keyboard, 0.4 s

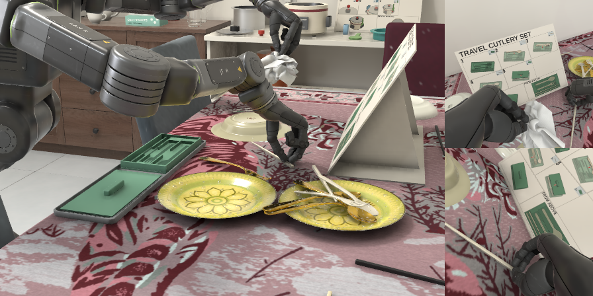R 133 431 1207, 2 100 -7, 92 0 39, 0, tips 17 45 119, 22 59 123, 6 57 122, -10 41 62, -21 40 56. L 144 243 1452, -14 90 -41, -94 0 33, 0, tips 15 -41 125, 24 -50 126, 3 -46 125, -10 -43 56, -22 -42 51. Base. Camera 1197, 0 32 95, 100 1 0

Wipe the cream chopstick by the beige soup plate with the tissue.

R> a1 r40 s2 z18 thumb -2 -15 5 index 1 4 2 middle 0 7 3 ring 0 0 3 little 0 -1 3
